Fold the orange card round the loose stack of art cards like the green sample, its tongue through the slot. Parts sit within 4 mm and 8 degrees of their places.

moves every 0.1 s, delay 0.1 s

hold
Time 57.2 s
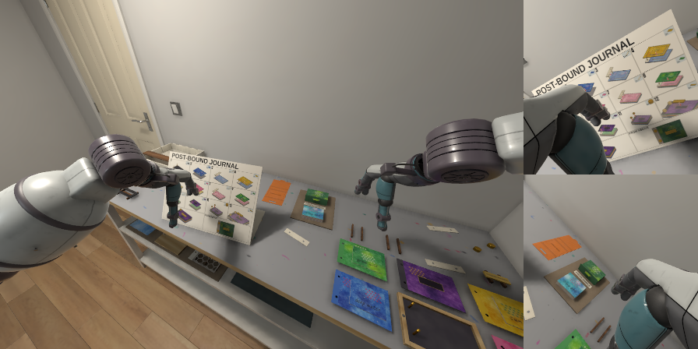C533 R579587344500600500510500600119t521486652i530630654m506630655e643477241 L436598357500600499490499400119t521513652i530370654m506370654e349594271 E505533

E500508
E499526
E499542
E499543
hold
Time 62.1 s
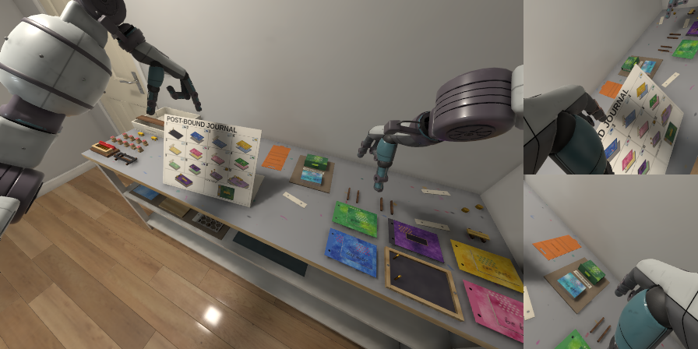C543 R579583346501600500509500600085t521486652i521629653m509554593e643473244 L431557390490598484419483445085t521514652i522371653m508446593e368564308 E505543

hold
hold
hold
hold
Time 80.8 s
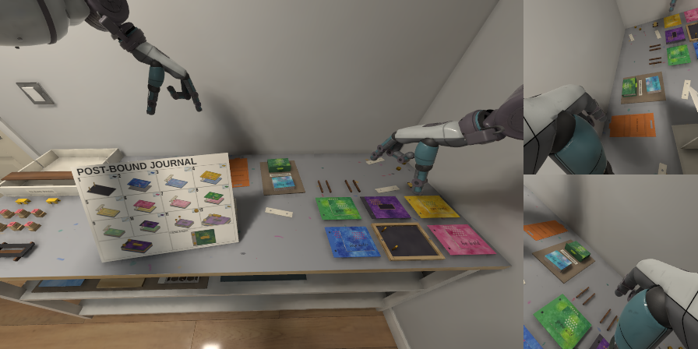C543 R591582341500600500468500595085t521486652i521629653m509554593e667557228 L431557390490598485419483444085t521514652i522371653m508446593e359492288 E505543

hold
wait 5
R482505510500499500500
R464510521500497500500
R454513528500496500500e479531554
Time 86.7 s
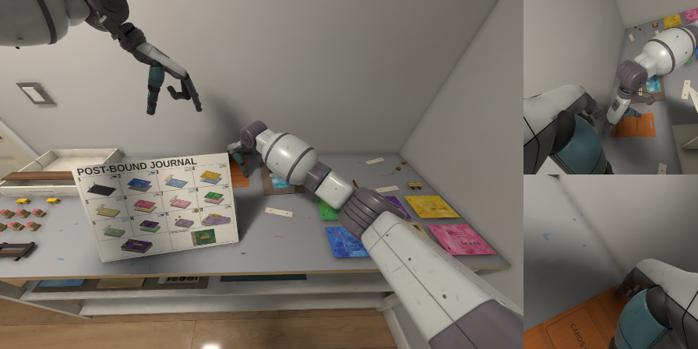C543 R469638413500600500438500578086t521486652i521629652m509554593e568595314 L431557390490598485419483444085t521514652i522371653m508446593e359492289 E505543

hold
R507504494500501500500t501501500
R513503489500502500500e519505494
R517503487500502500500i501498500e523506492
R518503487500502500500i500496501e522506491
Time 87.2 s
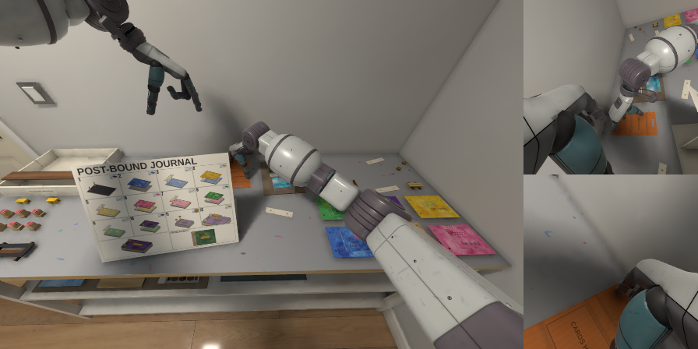C543 R472638411500600500439500579085t522487652i522631652m509554593e571596313 L431557390490598485419483444085t521514652i522371653m508446593e359492288 E505543

R518503487500503500500i500495501e522507491
R516503488i500492502e520506491
R510503492500501500500i500492503
Ri500492503
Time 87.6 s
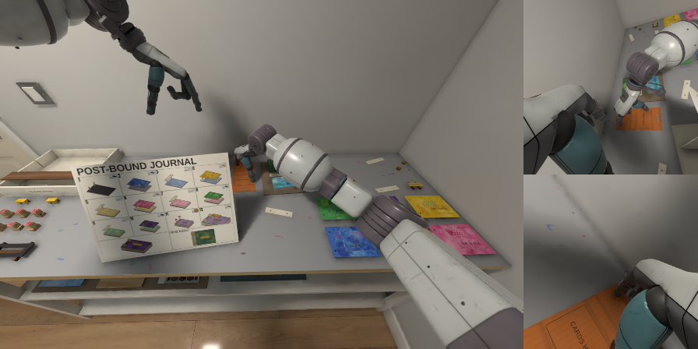C543 R479638406500600501442499581083t522487652i522626653m509554593e580598309 L431557390490598485419483444085t521514652i522371653m508446593e359492289 E505543

Rt499500500i500492502
hold
R501504499i500493502
Rt500501500i501493502
Rt500502500
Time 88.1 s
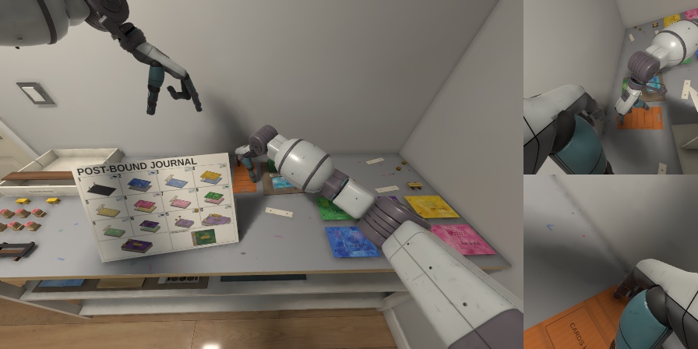C543 R479638406500600501442499581083t522486651i522623654m509554593e581599309 L431557390490598485419483444085t521514652i522371653m508446593e359492289 E505543

Rt500503500
Rt500505501i500494501
Rt500506502
hold
Rt500505501
Rt500503500
hold
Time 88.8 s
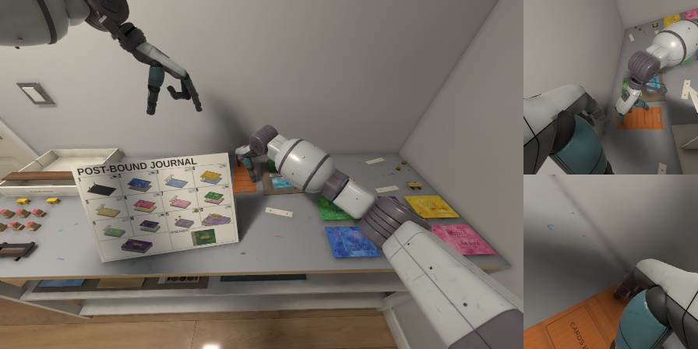C543 R479638406500600501442499581078t522489652i522622655m509554593e581599309 L431557390490598485419483444085t521514652i522371653m508446593e359492289 E505543

hold
hold
Ri500494501
Rt501502500
hold
Ri501493501
Ri501493502
Ri501492502
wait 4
Ri501494501
hold
hold
hold
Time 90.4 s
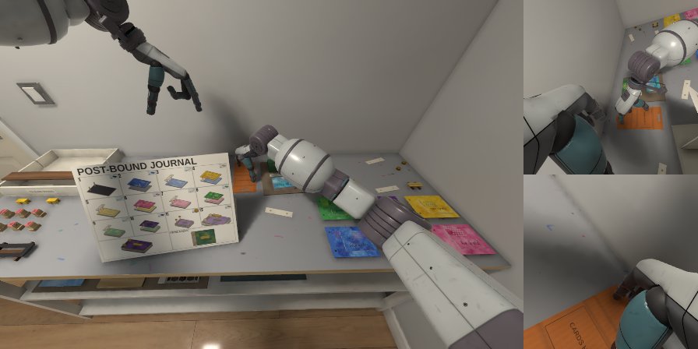C543 R479638406499600501442498581076t522491651i522620655m509554593e581599309 L431557390490598485419483444085t521514652i522371653m508446593e359492289 E505543

hold
hold
Rt500501500i500493501
hold
hold
Ri501492502
Ri501491502
Ri501492502
hold
Ri501493501
Ri501494501
hold
hold
Ri501495501
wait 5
Rt501500500
Ri500495501
hold
R500502499t500511504i500493502 L501503502499501501500
R499492497499498500500t499513502i499495500 L506513508499505501500e504514514
R498482494499495500500t499515501i499493499 L511524514498509501500e507527525
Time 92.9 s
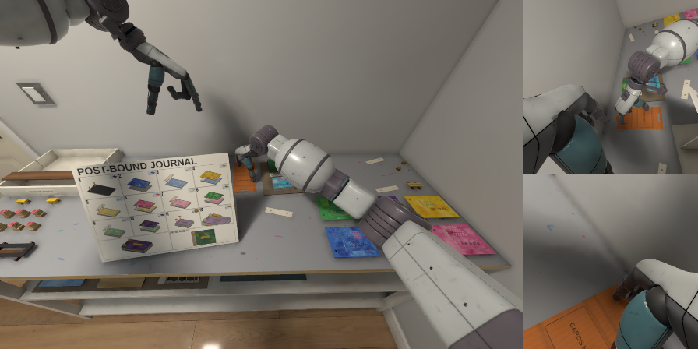C543 R479638406500600501442499581074t522492652i522619656m509554593e581599309 L431557390490598485418483445085t521514652i522371653m508446593e360492289 E505543

R497481490500492500500i500496498 L513531517498510501500e509534529
R494488486500489501500t500507499i500495499 L514531517498510500500e512532529
R494496481500488502500t500506498i500493499 L515532515497510500500
R494497480501487502500t501509493i500491494 L516533513498509501500
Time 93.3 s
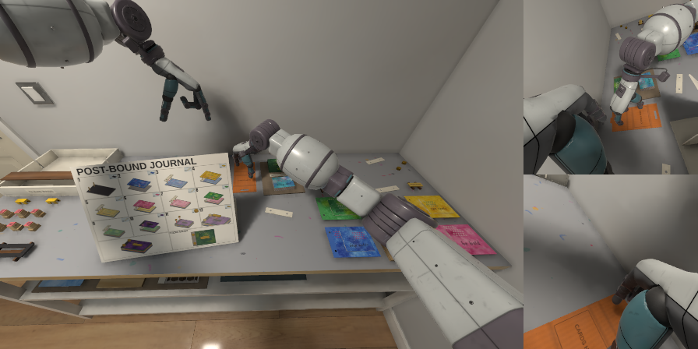C543 R478632401499600501433498574054t521508653i521610655m509554593e583597309 L436568396486598483412480457085t521514652i522371653m508446593e364504300 E505543

R494500480501487502500t502511485i502490488 L518537511498509501500
R493501481501486502500t500503494i501495492 L518539511498510501500e521517523
R493501481500486502500t500500497i501497492 L518540510498509501500e521516521
R493501481500486502500t500502495i500498496 L518541508498508501500e521518521
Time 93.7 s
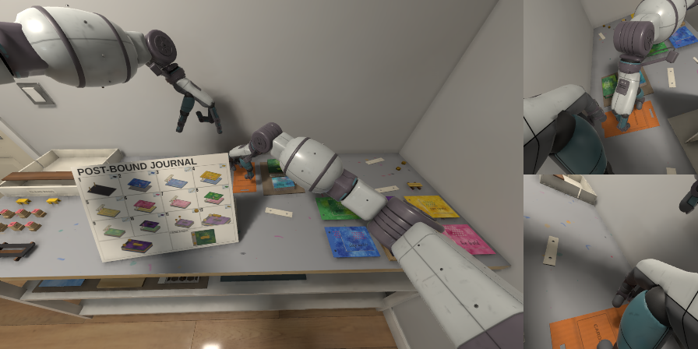C543 R475631393496600503420495560036t523520642i523597644m509554593e586598307 L442583401483597482407478470085t521514652i522371653m508446593e372512311 E505543

R494500481501487502500t499503495i501498496 L519541507498507500500e521517519
R494500481501487501500t500502496 L519541506498507500500
R493502480500489501500t501500499i500500499 L517540506499506501500
R492502482500490501500 L515538505499505501500
